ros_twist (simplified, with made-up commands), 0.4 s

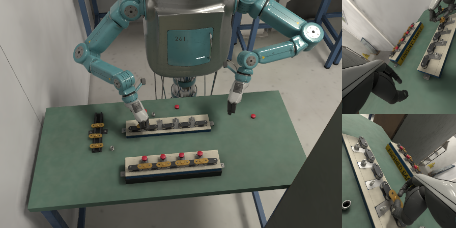R 400 -235 50, -2 -1 -100, 91 42 -2, 3, tips 18 34 106, 19 59 108, 7 45 63. L 390 147 102, 0 0 -100, -91 42 -1, 12, tips 16 -27 124, 15 -66 125, 6 -43 74. Base. Camera 1254 -188 1170, -63 6 -78, 10 100 -1

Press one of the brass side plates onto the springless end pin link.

right_twist: {linear: {x: 0.000, y: -0.004, z: -0.008}, angular: {x: -0.05, y: 0.07, z: -0.30}}
right_gripper: {position: 0.000}
right_thumb: {thumb_x: 0.000, thumb_y: 0.000, thumb_z: 0.000}
right_index: {index_x: 0.000, index_y: 0.000, index_z: 0.000}
right_middle: {middle_x: 0.000, middle_y: 0.000, middle_z: 0.000}
left_twist: {linear: {x: 0.000, y: 0.000, z: 0.000}, angular: {x: 0.00, y: 0.00, z: 0.00}}
left_gripper: {position: 0.012}
left_thumb: {thumb_x: 0.000, thumb_y: 0.000, thumb_z: 0.000}
left_index: {index_x: 0.000, index_y: 0.000, index_z: 0.000}
left_middle: {middle_x: 0.000, middle_y: 0.000, middle_z: 0.000}
cmd_vel: {linear: {x: 0.000, y: 0.000}, angular: {z: 0.000}}
